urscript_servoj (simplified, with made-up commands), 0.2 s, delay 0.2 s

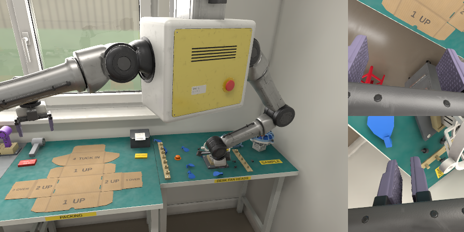R joints -9 46 -71 117 -14 -98 26, 114 -289 839, 19 -52 -84, 73 -49 47, 15. L joints -8 79 -6 117 74 -83 27, 360 480 1099, 0 0 -100, 0 -100 0, 94. Torso joints 543. Base. Camera -605 426 1540, 79 -46 -41, -49 -87 3
right: servoj([-0.1636, 0.8100, -1.2419, 2.0424, -0.2429, -1.7107, 0.4546])
right: rq_move(213)
left: servoj([-0.1388, 1.3728, -0.0991, 2.0349, 1.2856, -1.4489, 0.4778])
left: rq_move(0)
set_torso([0.543])
set_base([0.000, 0.000, 0.0000])

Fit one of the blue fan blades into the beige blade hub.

right: servoj([-0.1665, 0.8036, -1.2429, 2.0210, -0.2450, -1.6918, 0.4595])
left: servoj([-0.1405, 1.3738, -0.0977, 2.0349, 1.2866, -1.4481, 0.4776])
